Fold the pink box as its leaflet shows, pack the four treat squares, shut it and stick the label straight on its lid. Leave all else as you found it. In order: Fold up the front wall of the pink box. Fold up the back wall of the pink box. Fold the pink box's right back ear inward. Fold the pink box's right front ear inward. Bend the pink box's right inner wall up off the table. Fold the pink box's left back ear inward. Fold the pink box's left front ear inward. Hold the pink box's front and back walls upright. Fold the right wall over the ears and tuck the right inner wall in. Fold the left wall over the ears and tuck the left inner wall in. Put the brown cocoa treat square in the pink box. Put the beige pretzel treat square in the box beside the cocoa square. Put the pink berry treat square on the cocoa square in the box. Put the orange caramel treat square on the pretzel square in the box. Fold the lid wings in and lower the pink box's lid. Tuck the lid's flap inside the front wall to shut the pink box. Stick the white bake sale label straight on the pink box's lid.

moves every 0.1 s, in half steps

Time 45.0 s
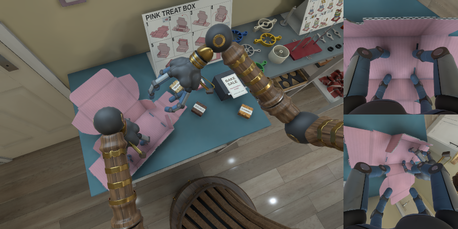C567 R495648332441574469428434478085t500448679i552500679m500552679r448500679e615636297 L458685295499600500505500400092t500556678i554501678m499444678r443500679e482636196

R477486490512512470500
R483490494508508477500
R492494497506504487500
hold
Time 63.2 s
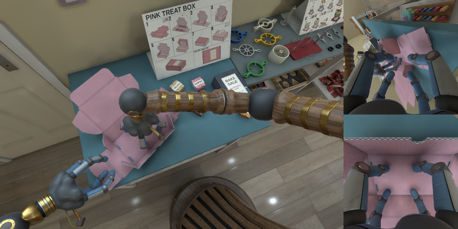C567 R474684310500600500400500494092t500445679i556500678m499557678r441500678e578623313 L439670268563548562490584446060t500540679i540500679m500460678r460500679e485641172

L486470482504482438500t500510500i509500500m500490500r491500499
L487472484504482438500t500514500i514500500m500486500r486500500
L487472484505484440500t500516500i517500500m500483500r483500500
L490472485504484443500t500517500i518500500m500482500r482500500
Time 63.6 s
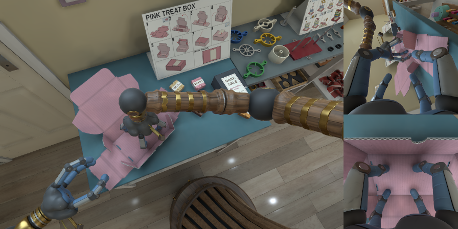C567 R474684310500600500400500494092t500445679i556500678m499557678r441500678e578623313 L436662265569515571535579450094t500557679i556500679m500444679r444500679e481640171

L493478488503486454500t500517500i518500500m500482500r482500500
L497486493503490469500t500517500i518500500m500482500r482500500
L499492498502496484500t500517500i518500500m500482500r481500500
Lt500517500i518500500m500482500r481500500
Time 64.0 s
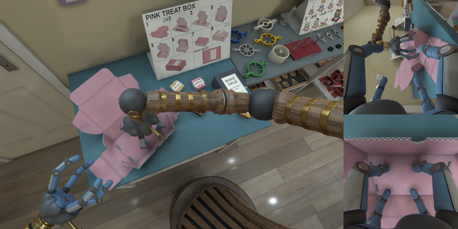C567 R474684310500600500400500494092t500445679i556500678m499557678r441500678e578623313 L434659263566500575553571454139t500580679i578500679m500421679r421500679e483640171

L503500501t500517500i518500500m500482500r482500500
Lt500516500i518500500m500482500r482500500
Lt500517500i518500500m500482500r483500500
Lt500514501i517500500m500483500r484500500
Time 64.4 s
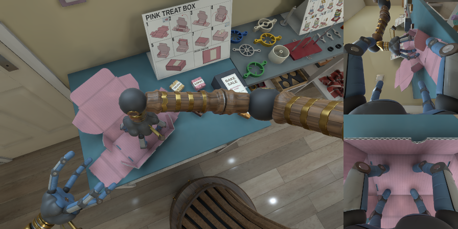C567 R474684310500600500400500494092t500445679i556500678m499557678r441500678e578623313 L434659263566500575553571454185t500602679i602500679m500398679r398500679e483640171

hold
Lt500507500
Lt500503499
Lt500501499
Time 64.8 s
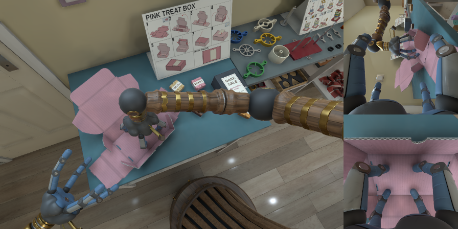C567 R474684310500600500400500494092t500445679i556500678m499557678r441500678e578623313 L435659263566500575553571454196t500610679i610500679m500390679r390500679e483640171

Lt500500499i501500499m500500499r499500499
Lt500507496i507500496m500493496r493500496
Lt500517490i517500491m500483491r483500491
Lt500523484i523500486m500476486r476500486
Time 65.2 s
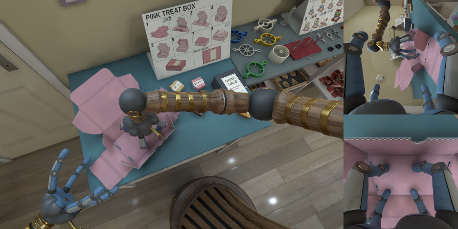C567 R474684310500600500400500494092t500445679i556500678m499557678r441500678e578623313 L435659263566500575553571454196t500622672i621500673m500379673r379500673e483640171

Lt500519484i521500486m500479486r479500486
Lt500511490r487500491
hold
Lt500501499
hold
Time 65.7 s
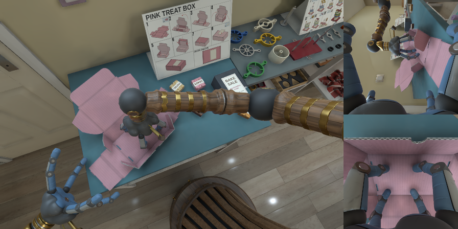C567 R474684310500600500400500494092t500445679i556500678m499557678r441500678e578623313 L434659263566500575553571454196t500637659i638500662m500363662r363500662e483640171

L504500505
L510502513501500497500
L517506528503500497500
L529512547504502494500
